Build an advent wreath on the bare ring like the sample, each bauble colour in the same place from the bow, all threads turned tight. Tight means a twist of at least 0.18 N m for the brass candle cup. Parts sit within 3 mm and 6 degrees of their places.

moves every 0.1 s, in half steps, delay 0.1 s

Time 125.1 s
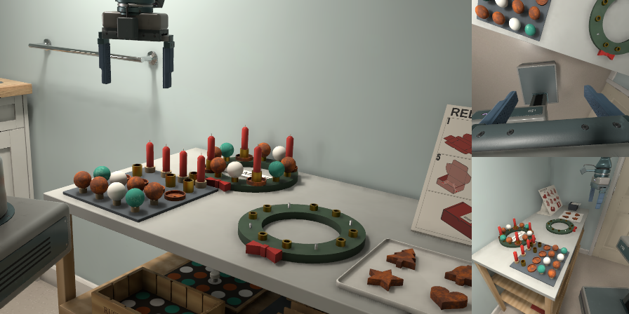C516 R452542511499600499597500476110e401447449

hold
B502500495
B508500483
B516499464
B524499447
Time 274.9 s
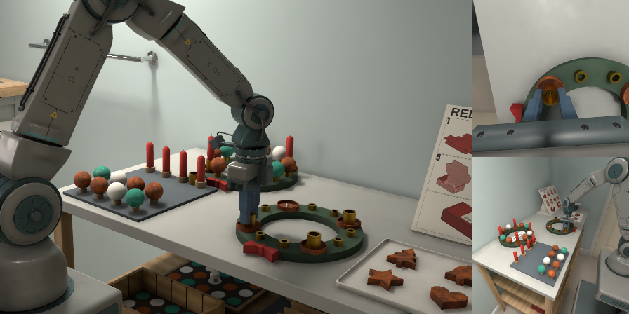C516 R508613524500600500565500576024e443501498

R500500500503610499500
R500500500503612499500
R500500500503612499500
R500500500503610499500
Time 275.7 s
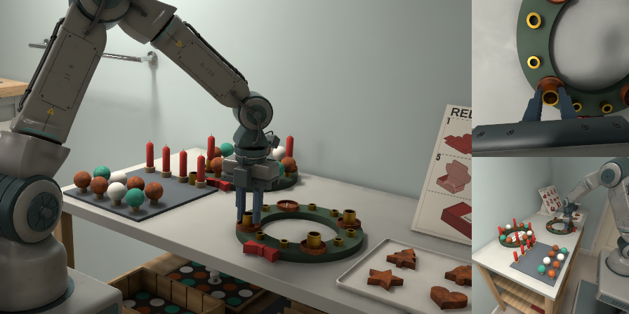C516 R508613524500600500576500435024e437503509

R500500500500610500500
R500500500502610501500e483516536
R500500500503610499500
R500500500501612498500
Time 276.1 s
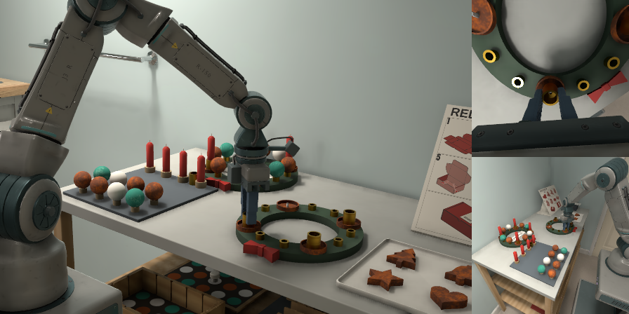C516 R508613524500600500508500400024e434506516

R500500500500612500500
R500500500500612500500e483524544
R500500500502600501500
R500500500501572498500
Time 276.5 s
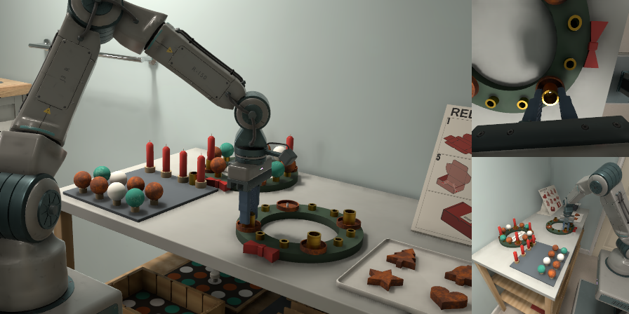C516 R508613524500600499435500424024e431511524

R500500500501548498500
R500500500501538498500e493512519
R500500500501536498500
R500500500501536498500
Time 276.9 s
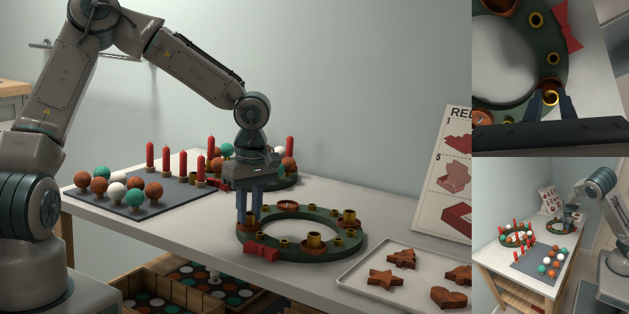C516 R508613524500600499412500452024e430514528

R498500499501536498500
R498500499501536498500
R498500499500536500500
R498500499500536500500
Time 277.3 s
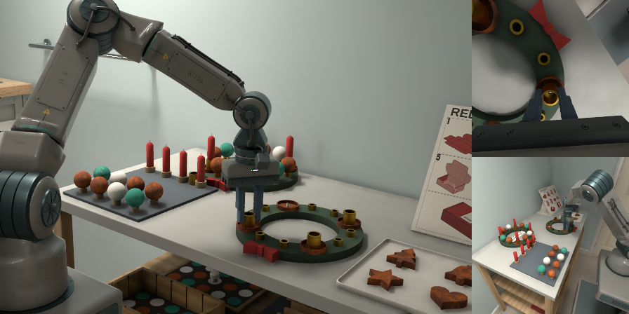C516 R508613524500600499403500475024e429516531

R498500499500532500500
R498500499501524498500
R500500500500490500500
hold
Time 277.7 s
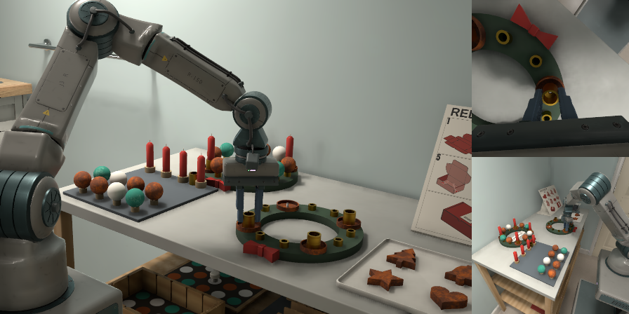C516 R508613524500600500400500493024e429517532

hold
hold
hold
R500500500500506500500
R500500500500512500500
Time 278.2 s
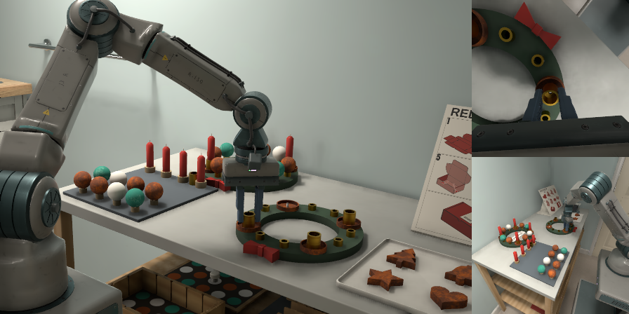C516 R508613524500600500401500486024e429516532

R500500500500512500500
hold
hold
R500500500500502500511
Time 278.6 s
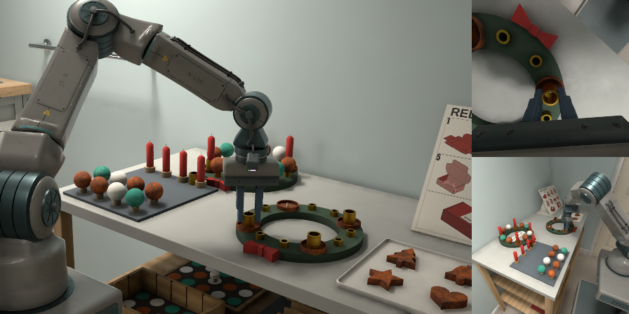C516 R508613524500600499400500491024e429517532

R500498500500500500500
R500484500
R497470501500498500500
R496464507500486500500
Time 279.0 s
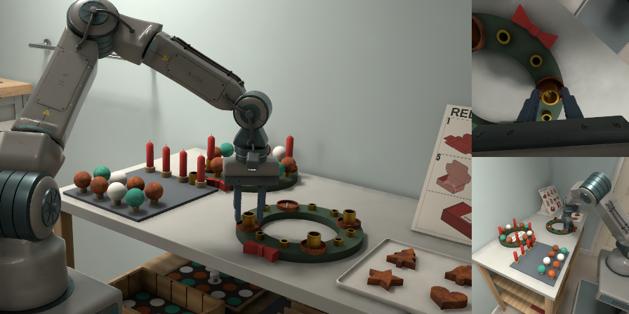C516 R508611524500600499400500491035e428516531

R495464513500474500500
R491468518500464500500
R490472520500460500500
R489478522500460500500e485486486
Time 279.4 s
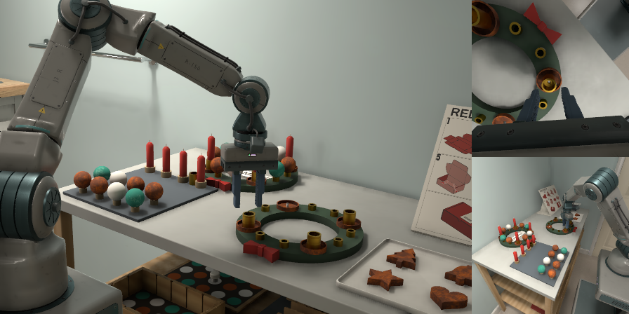C516 R506604527500600499404500472035e425511527

R491480523500460500500
R488480523500460500500
R491478523500460500500
R490478524500460500500
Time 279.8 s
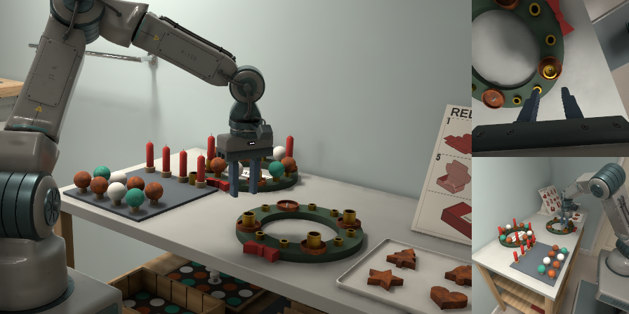C516 R504600531500600500416500446035e422508523

R490480524500460500500
R488480523500460500500
R488480523500458500500
R487480525500460500500
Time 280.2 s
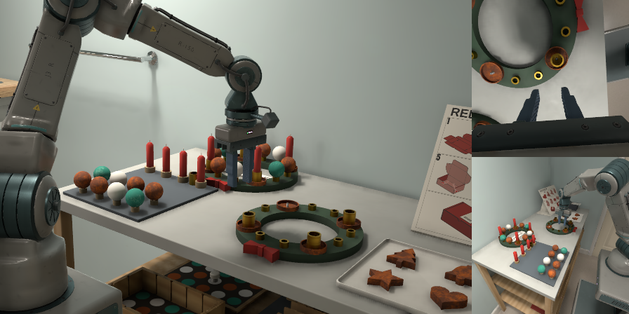C516 R502596536500600500435500424035e421505519

R489482526500460500500
R489484526500460500500
R489486526500460500500
R486486527500460500500e494496494
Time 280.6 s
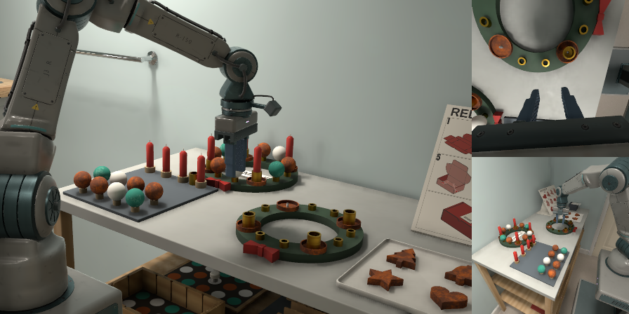C516 R500592541500600500460500408035e420503516

R486486527500460500500
R487488529500460500500
R488488528500460500500
R488490528500460500500
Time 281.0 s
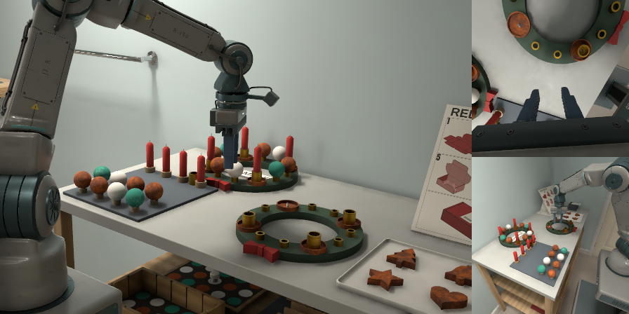C516 R497590547500600500487500401035e420503515

R487490529500460500500
R487492529500460500500
R486494531500458500500
R486496531500460500500
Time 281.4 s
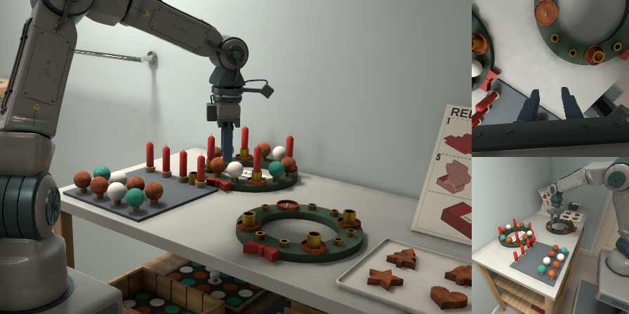C516 R494588553500600500516500401035e420502514

R485496528500460500500
R485498528500460500500
R488498528500462500500
R493498519500476500500
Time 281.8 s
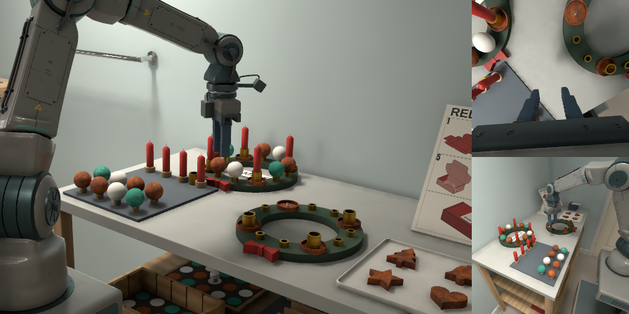C516 R491587559500600500544500410035e420502514

hold
hold
R500500500500500500500
R499502502500498500500
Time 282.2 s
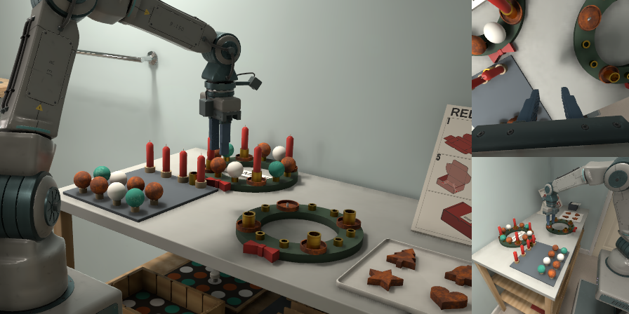C516 R491587561500600500550500414035e421502514

R494500510500484500500
R489500522500468500500
R487498529500460500500e497504510
R486500531498460499500
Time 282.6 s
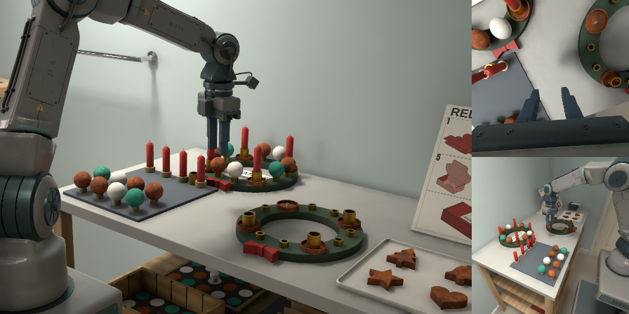C516 R489587564500600500563500422035e421502515

R486500531498460499500
R486500531500460500500
R487500529500460500500
R487500529500460500500
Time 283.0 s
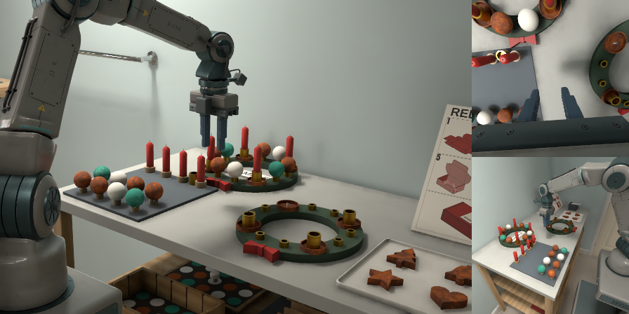C516 R486587570500600500582500443035e421504517

R486500531500460500500
R487500529500460500500
R487500529500458500500
R485500528500458500500
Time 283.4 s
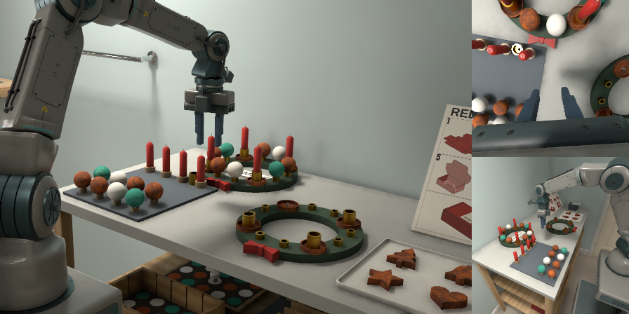C516 R484587576500600500595500469035e422505518

R486500531500460500500
R486500531500460500500
R486500531500460500500
R487498529500460500500
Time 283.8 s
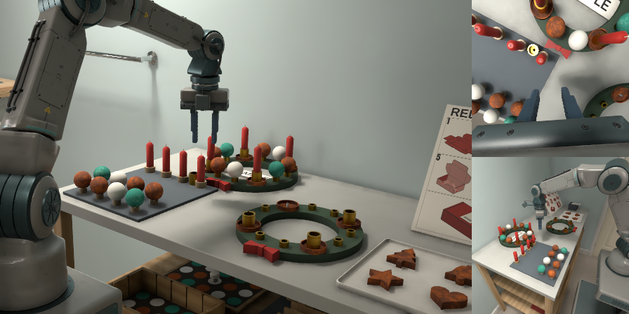C516 R481587583500600500600500498035e423506520

R487500529500460500500
R487502529500460500500
R484504530500460500500
R485506528500460500500e498512515
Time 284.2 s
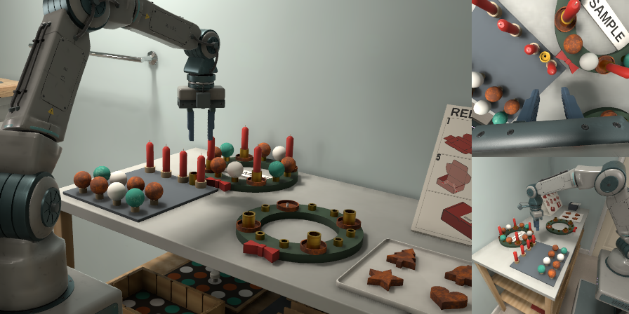C516 R478587589500600500596500526035e424508522

R488512528501460498500
R489518526501460498500
R492522521500460500500
R492526516500460500500
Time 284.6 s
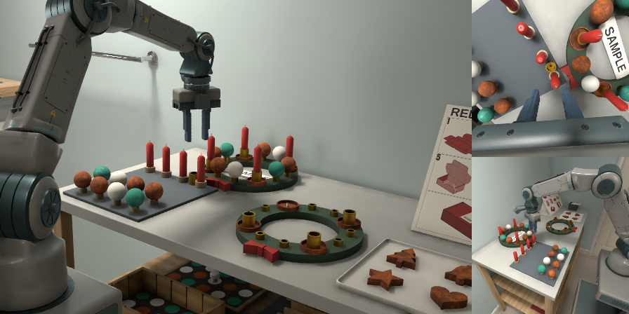C516 R475590594500600500585499553035e425510525

R493530515500460500500
R492534514500462500500
R495554513500474500500
R496572511500486500500
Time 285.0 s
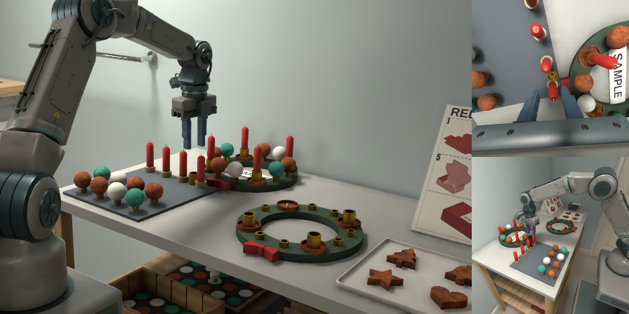C516 R474597597500600500567500574035e427513528

R498572508
R498556503
R499530502
hold
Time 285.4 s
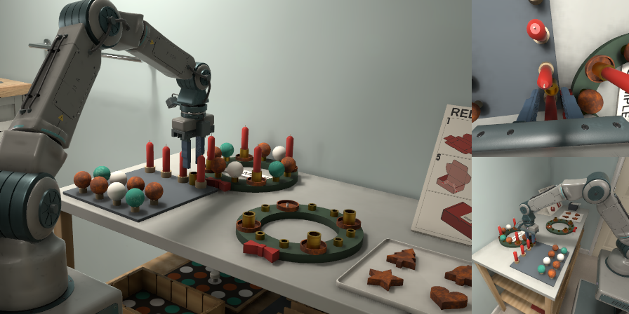C516 R473610599500600500565500576035e428516531

hold
hold
R503512499
R504522498
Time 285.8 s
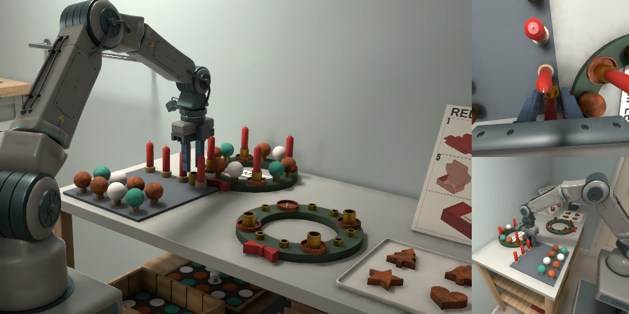C516 R473611599500600500565500576035e428516532

R504528498
R501522498
R500516500
R500510500
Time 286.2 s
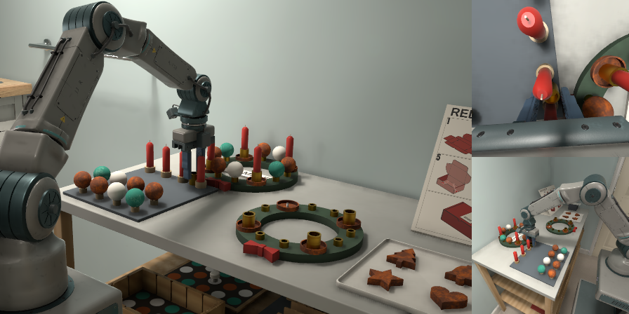C516 R474616599500600500565500576035e429518533

R500506500
hold
hold
R500500500500502500495
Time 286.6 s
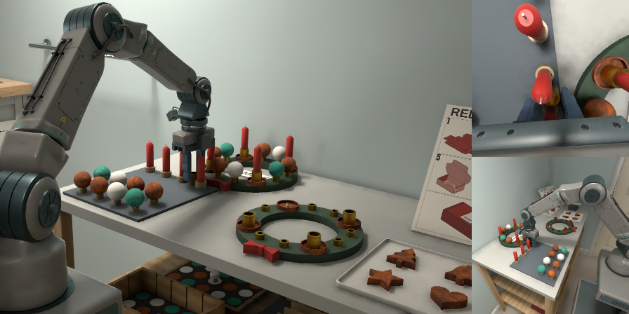C516 R474617599500600500565500576035e429518533

hold
R500500500500500500495
hold
R500500500500500500495
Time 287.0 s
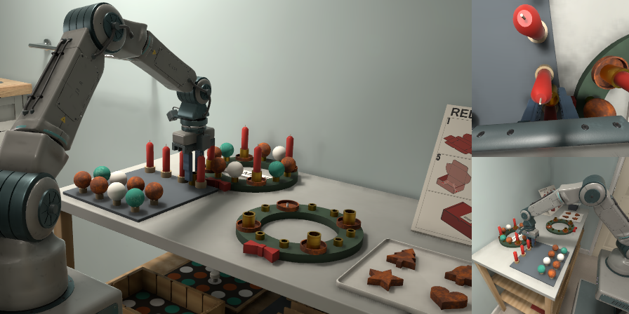C516 R474617599500600500565500576026e429518533

hold
R500500500500500500495
R500500500500500500504
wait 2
R500482500e489496498
R500460500
R500430500
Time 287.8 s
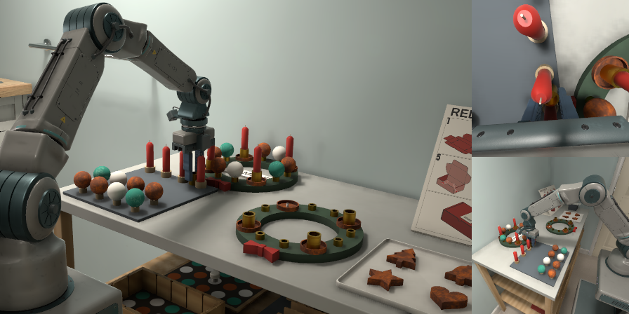C516 R474615599500600500566500576026e428517533

R501410498
R502398497498498499500
R507396492498494499500
R533418473500484500500
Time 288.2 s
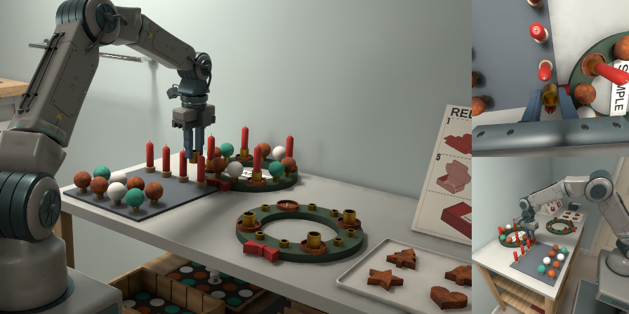C516 R474596598500600500565500576026e427512527

R562444451500476500500
R582472437500472500500
R586488435500470500500
R587502433500470500500e536496479
